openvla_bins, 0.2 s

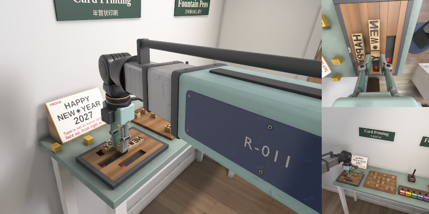R -119 107 634, -5 89 45, 78 32 -54, 23. Base. Camera 434, 5 -89 -44

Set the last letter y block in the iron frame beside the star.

128 134 131 128 128 128 0 128 128 128
